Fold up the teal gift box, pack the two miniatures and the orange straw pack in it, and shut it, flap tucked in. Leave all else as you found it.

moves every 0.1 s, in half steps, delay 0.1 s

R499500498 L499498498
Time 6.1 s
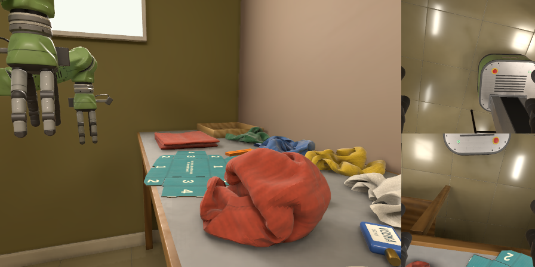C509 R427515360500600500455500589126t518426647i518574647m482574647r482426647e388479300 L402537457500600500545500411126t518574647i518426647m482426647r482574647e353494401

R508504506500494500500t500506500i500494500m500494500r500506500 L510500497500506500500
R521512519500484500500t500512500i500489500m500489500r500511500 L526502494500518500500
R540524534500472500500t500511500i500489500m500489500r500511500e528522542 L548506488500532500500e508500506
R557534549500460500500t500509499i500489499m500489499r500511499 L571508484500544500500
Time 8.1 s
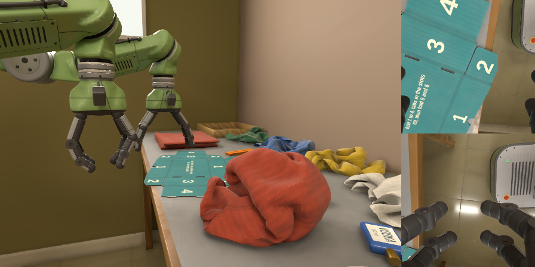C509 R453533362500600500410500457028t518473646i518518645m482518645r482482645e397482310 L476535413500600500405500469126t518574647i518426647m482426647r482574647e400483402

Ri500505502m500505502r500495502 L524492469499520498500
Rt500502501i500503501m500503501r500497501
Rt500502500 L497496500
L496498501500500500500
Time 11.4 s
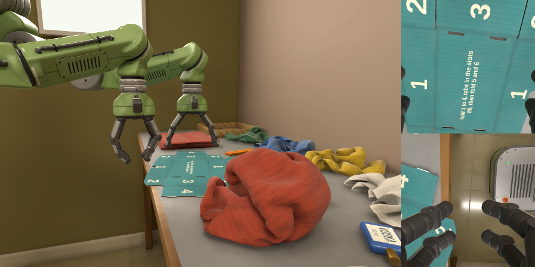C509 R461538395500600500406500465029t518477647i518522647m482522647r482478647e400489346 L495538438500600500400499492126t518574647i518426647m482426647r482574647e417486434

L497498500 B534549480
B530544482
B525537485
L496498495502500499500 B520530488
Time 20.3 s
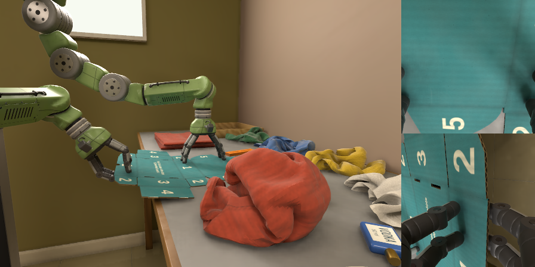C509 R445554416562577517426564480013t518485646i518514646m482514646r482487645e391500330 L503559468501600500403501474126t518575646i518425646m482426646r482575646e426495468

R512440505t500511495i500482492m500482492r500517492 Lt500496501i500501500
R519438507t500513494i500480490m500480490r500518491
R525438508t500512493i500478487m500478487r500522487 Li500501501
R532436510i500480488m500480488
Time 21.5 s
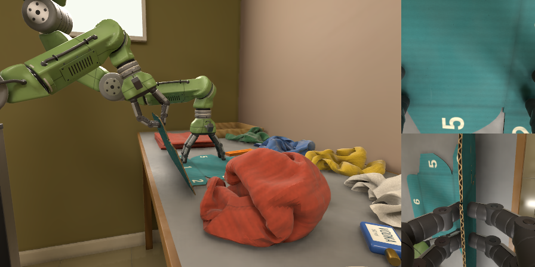C509 R472521423542590511413544477000t518492643i518505642m482505642r482492643e393500367 L503559468500600500403500474126t518575646i518426647m482426647r482574646e426495468

R579478522492498531500t500512494i500484491 Lr500496502
R579488522492498531500
R578496520492500531500
R572504520492500528500
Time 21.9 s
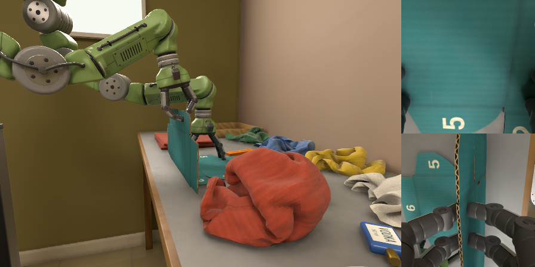C509 R488518428519598505405520475000t518491643i518505642m482505642r482492644e415490384 L503559468500600500403500474126t519574646i518426647m482426647r482574647e426495469

R565510518494500526500 L492518499502500499500
R549510514495500522500 L494508500498500510500r500495501
R535508510496500514500t500513493i500485493m500484492r500523486 L501494502495502522500t500495502
R519508507497500508500 L507480505495502522500t500498501r500498500
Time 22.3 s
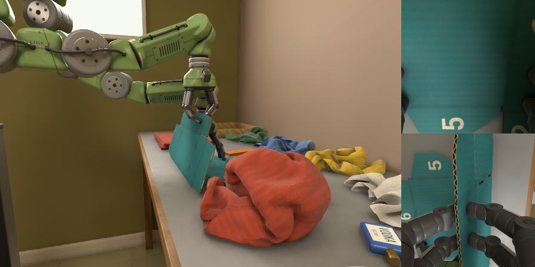C509 R500520430499600500403500474000t518491643i518505641m482505642r482492644e434480394 L503559468495600499404495474126t519571648i518425646m482425646r482571648e428493469

R511506504498500504500 L515472511t500500499i500504501m500504500
R511506504498500504500 L533470532501500492500t500500499i500505502m500505502r500498501
R512508505498500507500 L547472555506500474500t500495501i500512503m500511503r500490502
R512510505499500508500 L542468577508500469500t500501499i500500499m500500499r500501499
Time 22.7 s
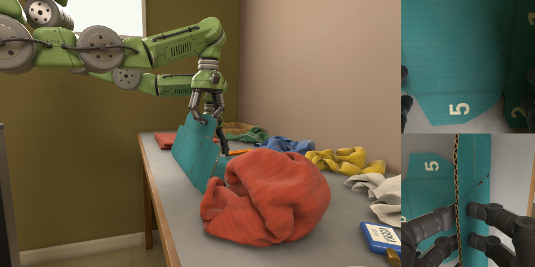C509 R504522432494600498404494474000t518491643i518505642m482505642r482492644e440477396 L509553473493600498404493474124t519569647i518429648m482430648r482569648e436485471

R515510505499500508500i500486493r500524485 L531460592508500475500t500500499i500499500m500500499r500501500
R517512504497500508500 L518452598506500479500t500493501i500509502m500510502r500491502
R518514506497500508500 L506444597504500483500t500498500i500501499m500501499r500498499
R520518504496500511500 L491434592504500486500t500497499i500500498m500501498r500500498
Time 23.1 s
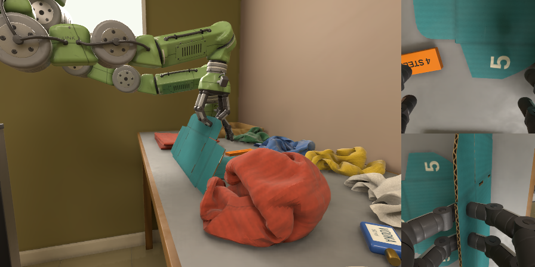C509 R508523433487599496404486474000t518491643i518505642m482505642r482492644e447473399 L516545492511599503404511474113t519565648i518435649m482436649r482563649e433487477

R520520504498500513500 L479426583504500489500t500499498i500498497m500498497r500503497
R520520504498500513500t500514492m500485493 L465420567m500501498r500499498
R520522504498500513500 L452414549502500496500t500497500i500503500m500504500
R520524504498500513500 L437426528t500496500i500504500m500505500r500495500
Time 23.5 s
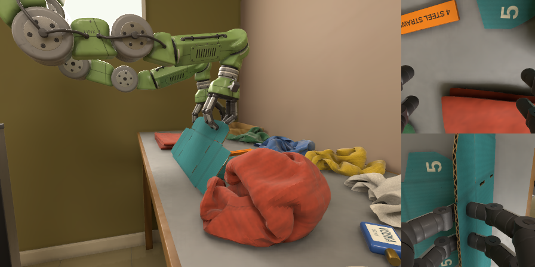C509 R513526434477597494406476475000t518491643i518505642m482505642r482492644e456469403 L511529509518598504405519475111t518563646i518435647m482437646r482563647e428487484

R515524503496500511500 L428444511t500496500i500504500m500505500r500496500
R508516501498500507500 L450470500i500504500
L479488497t500501500i500502500m500503500r500497500
Ri500486494m500486494r500525484 Lt500494501i500512501m500513501r500487501
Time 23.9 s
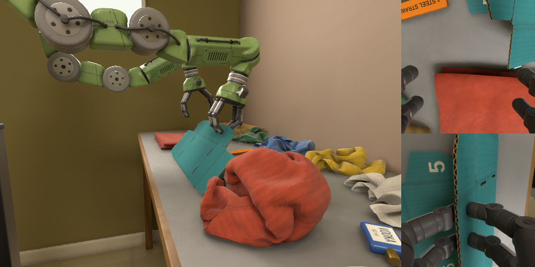C509 R516529435469595492409468475000t518491643i518505642m482505642r482492644e465464406 L499519512520598505405520475103t518559646i518440647m482442646r482559646e420487485

Lt500499500i500502500m500500501r500499500
Lt500495501i500508501m500507501r500492501
Lt500502499i500496499m500494499r500506499
R495504497
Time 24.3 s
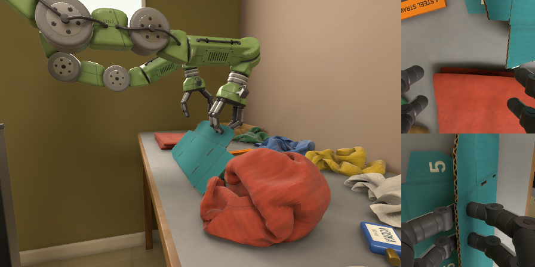C509 R516529435469595492409468475000t518491643i518505642m482505642r482492644e466464406 L500519511519598505405519475093t518556647i518446648m482447647r482552647e420486485

L496498495m500494499
Lt500501500r500503500
hold
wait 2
R479492494502500487500t500513492i500489495m500488495r500523485 L492498497503506500500t500499500i500501500m500501500r500499500e502510499
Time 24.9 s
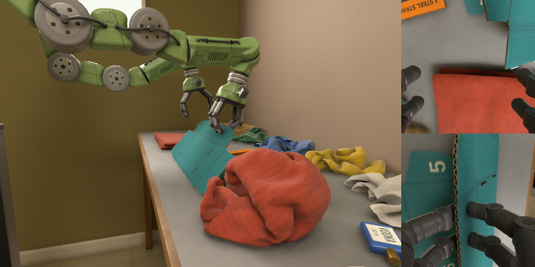C509 R516529435469595492409468475000t518491643i518505642m482505642r482492644e465464406 L499519511519598505405519475099t518558646i518442647m482442646r482558647e420486485

R461478488506500476500t500511494i500491497m500491497r500521487 L485498497503512500500t500498500i500502500m500502500r500497500e498516501
R443468483508500469500t500510494i500494498m500493498r500519488e402562462 L478496495503518500500t500495501i500506501m500506501r500495501e492514499
R435466482508500467500t500508495i500496499m500495498r500517489e397564459 L472496495504520499500t500498500i500502500m500503500r500498500e489510499
R428470480508500467500m500495499r500517490e393560457 L472496495506522500500t500499500i500503500m500503500r500497500e486510496
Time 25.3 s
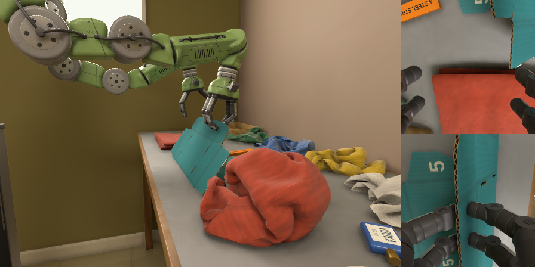C509 R510525434483598495405482474000t518491643i518505642m482506642r482492644e452472401 L497519511519598505403519482096t518556647i518444647m482444647r482556647e418489485

R425474480510500465500t500507496i500496499m500495499r500516490e390554454 L475498495506524500500t500495500i500508500m500508500r500491500e486508496
R424480478510500465500t500506497i500496500m500496500r500515491 L478498495506526500500t500499500i500502500m500501500r500498500
R419484479509500464500i500497500m500495499 L476498497506524500500t500498500i500504500m500505500r500496500
R412494477509500464500r500514492 L475502495506524500500t500502500i500499500m500499500r500501500
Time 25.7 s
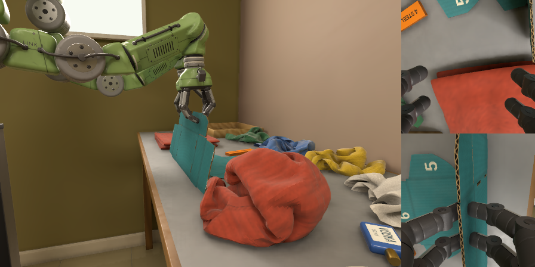C509 R496519430509600503404509474000t518492643i518506643m482507643r482493643e428484391 L492518510520598505402520501085t518552647i518450647m482450647r482550647e414491484

R408500476509500464500i500495498m500492497r500512493 L475502495506524500500t500499500i500502500m500502500r500498500
R406512473509500464500m500491496r500510494 L478502495504526502500t500494500i500509500m500509500r500491500
R407520474509500464500t500505498 L480504496504526502500t500496500i500502500m500502500r500498500
R410530477511500464500 L480508496507524502500t500496500i500504500m500504500r500496500
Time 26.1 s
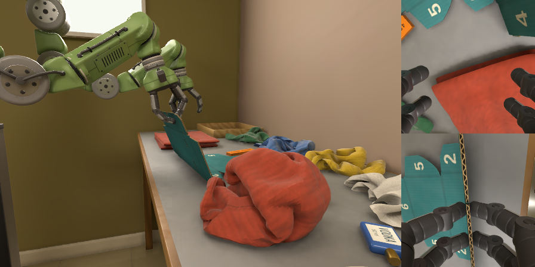C509 R478520425536593509410537476000t518492642i518507644m482509644r482495642e403497377 L487519509520598505404519519083t518551647i518452647m482452647r482548647e410494483

R414538476510500465500 L480510496507524502500t500500499i500498500m500498500r500501500
R417550476509500471500r500510495 L483510496504526502500t500500499i500502500m500502500r500498500
R421562478507500478500 L485512497504524502500t500496500i500509499m500509499r500491499
R428576480504500486500t500504498i500493497 L485512497506524500500t500497501i500501500m500501500r500500499
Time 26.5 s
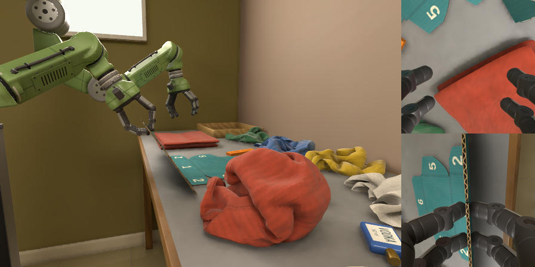C509 R461527420558580515422559479000t518493643i518508644m482508644r482494642e384502351 L483521508520598505409517538077t518548646i518455647m482455647r482545647e407496482

R438586482 L483512496506524500500t500494501i500505500m500505500r500495500
R449594486 L485512497504524502500t500498500i500497500m500497500r500503500
R463598490m500491496 L485512497504524502500
R476586494t500503498i500491495m500489495 L487510498504522502500i500498500m500498500r500502500
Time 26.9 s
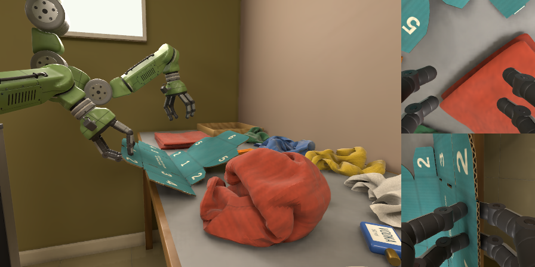C509 R448545416563576517427565480000t518493642i518509644m482509644r482494642e388500332 L480523508521598505417514554068t518543647i518459647m482459647r482541646e404499481

R487564498i500489494r500509496 L487508498504516502500
R493536498t500501499i500487493m500486493 L492504499503510500500
R497514500r500509497
Re496520498
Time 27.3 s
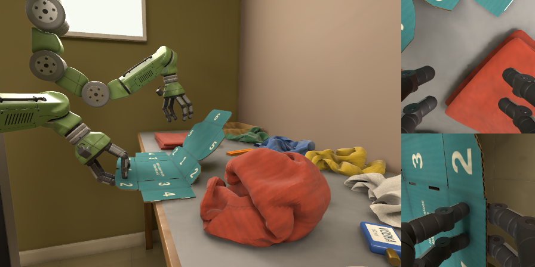C509 R445559416563576517427565481000t518494641i518511645m482511645r482494641e392502330 L478525507520598506424512564070t518543647i518457647m482457647r482543646e402501480

R497500500
Rr500509498e497516500
Ri500486493m500485492r500508498e497514500
Rt500500501
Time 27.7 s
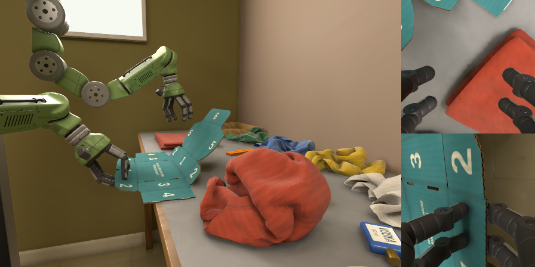C509 R444559416563576517426565481001t518494641i518511645m482511645r482493641e392503330 L478525507520598506425512565070t518543647i518457647m482457647r482543646e402501480

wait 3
Rr500507499
L498498501
Ri500486492m500484491
hold
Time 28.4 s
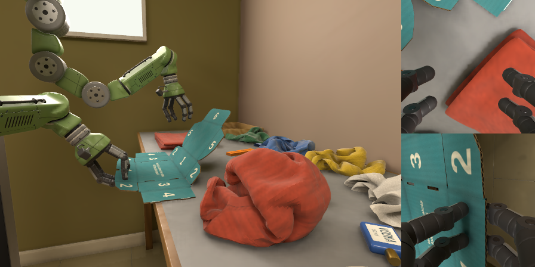C509 R444559416563576517426565481001t518494642i518510645m482511645r482493641e392504330 L478525507520598506425512565070t518543647i518457647m482457647r482543646e402501480

hold
Rr500506499
R500500500i500485492
R501500502r500506500 B499500500
R505500503 B497499500
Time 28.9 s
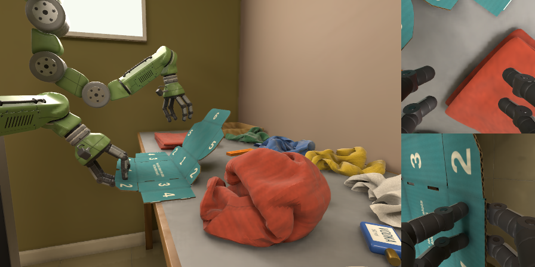C509 R445559416563576517426565481001t518493642i518510645m482511645r482493641e392504330 L478525508520598506425512565070t518543647i518457647m482457647r482543646e402501480

R508500506 B494498500
R509500508m500484491r500505500 B492498500
R512500508498500501500i500485491 B491498500
R516500510 B490497500
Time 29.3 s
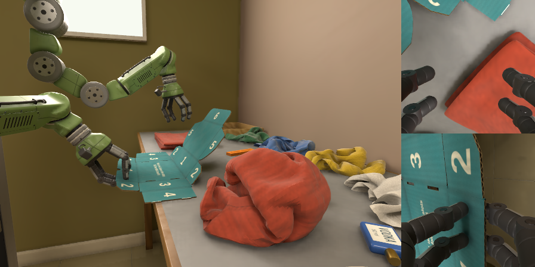C509 R445559416562576517426565481001t518493642i518510645m482510645r482493641e388505330 L477525507520598506425512565070t518543647i518457647m482457647r482543646e400501479

R520500512t500499500 B488497500
R523500512m500484490 B487497500
R523500515r500505501 B486497500
R524498516r500504501 B485496500
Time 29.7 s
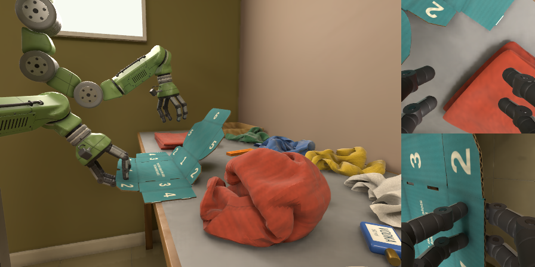C509 R445560416562576517426565481001t518493642i518510645m482510645r482492641e380507333 L472525504520598506425512565070t518543647i518457647m482457647r482543646e396501477

R527498516 B484496500
R527500516 B484496500
R526502515m500485491r500506500 B484496500
R527500516r500508498 B485496500
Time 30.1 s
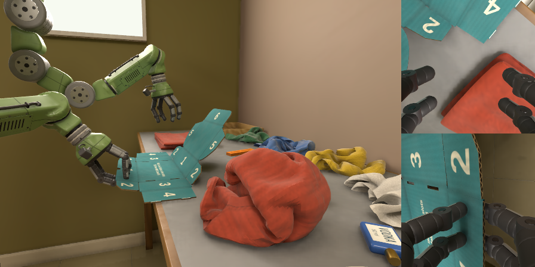C509 R445559416562576517426565481001t518492642i518509644m482509644r482490643e373509336 L466525500520598506425512565070t518543647i518457647m482457647r482543646e390501473

R526500515 B485496500
R526500515 B486496500
R523500515 B486496500
R520498512 B487496500
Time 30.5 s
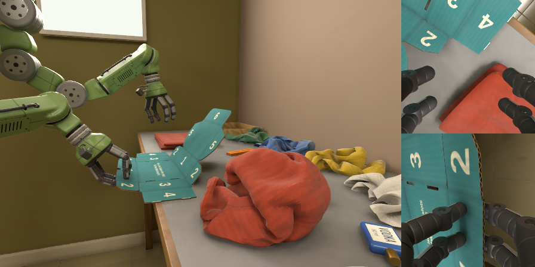C509 R445560416562576517426565481001t518492642i518509644m482509644r482490643e368512339 L460525497520598506425512565070t518543647i518457647m482457647r482543646e385501470

R518500511 B488497500
R515500508 B490498500
R512500508t500500501 B492498500
R511502507 B494498500
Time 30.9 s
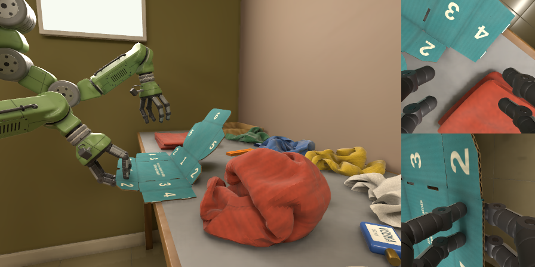C509 R445559416563576517426565481001t518492642i518509644m482509644r482490643e364513340 L456525494520598506425512565070t518543647i518457647m482457647r482543646e380501467

R508502503 B496499500
R504500502 B497500500
hold
hold
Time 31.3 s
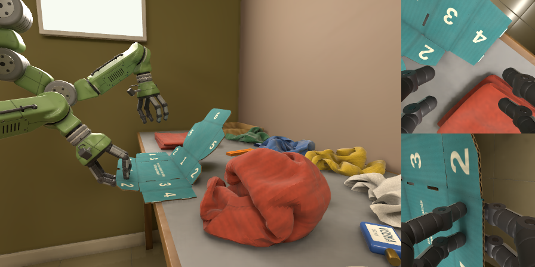C509 R445559416563576517426565481001t518492643i518509644m482509644r482490643e363514341 L454525493520598506425512565070t518543647i518457647m482457647r482543646e378501466

hold
R499498498500500500500t500503499i500482489m500481489r500513496 L503508482500508503500t500501500i500498500m500498500r500502500
R499498496t500511495i500472481m500472480r500524488 L509516461501518507500t500503500i500497500m500497500r500503500
R498500494t500512494i500471479m500470479r500526487 L513524444501526510500t500504500i500496500m500496500r500504500
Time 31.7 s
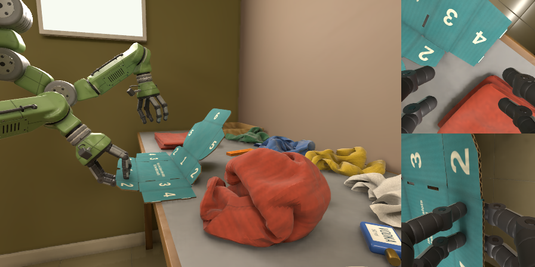C509 R445559416563576517427565481000t518492643i518508644m482509644r482490643e363514341 L454526492520598505426512566070t518543647i518457647m482457647r482543646e378501466

Rm500470479 L515528435501532510500t500502500i500498500m500498500r500502500
R496502495 L517532430499534511500t500504500i500495500m500495500r500505500
R498502494 L517530430500534513500t500502500i500497500m500497500r500503500
Ri500472480 L517532430500534513500t500505500i500494500m500494500r500506500
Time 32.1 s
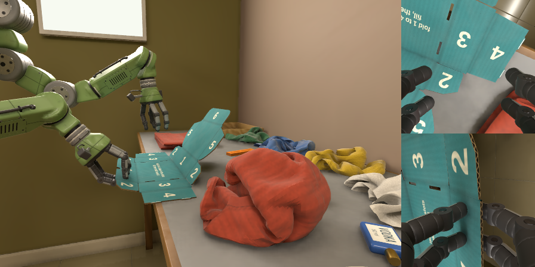C509 R445559415563575517427566481000t518493642i518507643m482508643r482490643e362513340 L458532479513599502441506581077t518547647i518454647m482454647r482547646e381501462

R499500498 L518532429499534511500t500502500i500498500m500498500r500502500
L518540429499532511500t500505500i500495500m500495500r500505500
L518550429501528510500t500502500i500499500m500499500r500501500
L516566436500520506500t500504500i500496500m500496500r500504500
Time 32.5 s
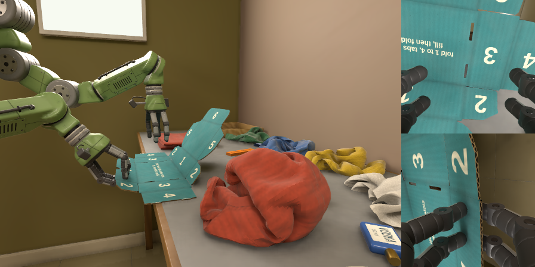C509 R445559415563575517427566481000t518493642i518507643m482508643r482491643e362513340 L462540464503600500463501593086t518551647i518449647m482449647r482551647e387501458

L513576447498510501500
L506572464500504500500
L500558479
L495544491499500498500
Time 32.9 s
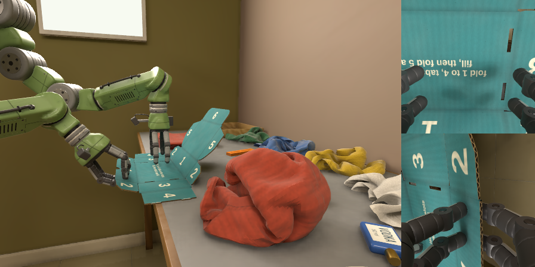C509 R445559415563575518427566481000t518493642i518507643m482508643r482491643e362513340 L465555453499600501472499596093t518555647i518446647m482446647r482554647e389504454

R498498501t500508497i500478486m500477486r500520491 L493532498
R503484503498500504500t500503499i500492496m500492496r500507497 L491526502
R511468507497496508500t500500499i500501500m500501500r500500499 L491526502
R523450509498496510500t500499500i500502500m500502500r500498500
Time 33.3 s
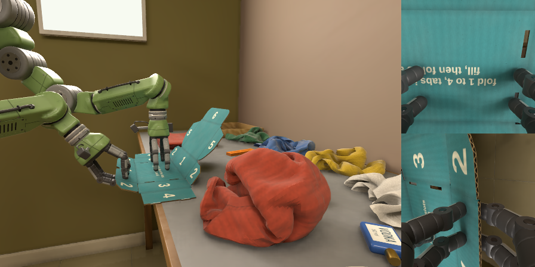C509 R445558415563576517427565480000t518492643i518507643m482507643r482491644e363513341 L465559451501600499473501596093t518555646i518446646m482446646r482555647e388505453

R534438513498498510500t500498500m500501500r500496501 Lm500498500
R544444515497500508500t500497501i500499499m500499499r500495501 Li500498501
R555458519497500508500t500493501i500503499m500503499r500492501 Lr500501500
R563476522496500514500t500491502i500506499m500505499r500491501
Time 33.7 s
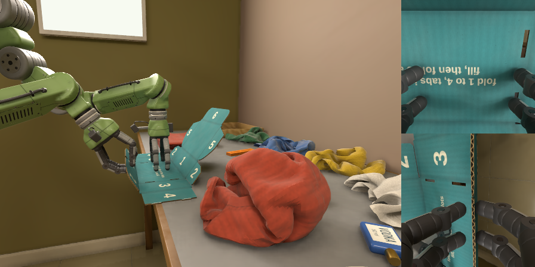C509 R450549416557581516423559477008t518491642i518515646m482515646r482489644e366514349 L465559451501600499473501596093t518555646i518446646m482446646r482555647e388505454

R565492521496500520500t500490503i500506500m500506499r500492502
R558502516496500520500t500493503i500505500m500504500r500494502 Lm500498501
R546510514495500515500t500495502
R528508508497500508500 Lt500501501
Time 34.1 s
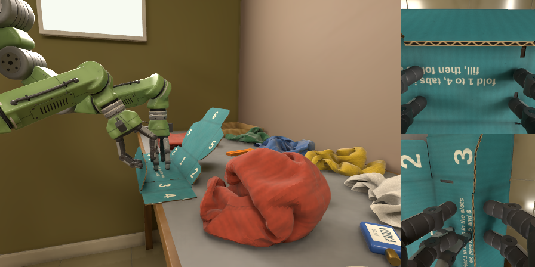C509 R462547420546588514416548475029t518480645i518525646m482526646r482480645e378513362 L465559451501600499473501596093t518555646i518445646m482445646r482555647e389505454

Ri500498500m500497500
R506502500500502500500m500495500r500499500
Ri500496500
Rm500493499 Lm500498500
